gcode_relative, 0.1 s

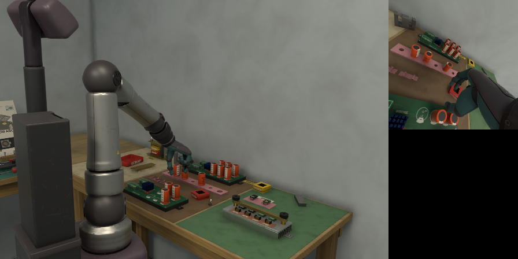R 459 212 106, 1 2 -100, 100 -9 1, 41, tips 15 18 124, 24 75 126, 6 74 125, -10 41 61, -22 39 56. Base. Camera -333 -884 574, 60 77 -22, 79 -62 2

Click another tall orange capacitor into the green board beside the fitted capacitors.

G91 G1 X27.2 Y5.0 Z-0.3 A-0.1 B0.2 C-7.4 S40.8
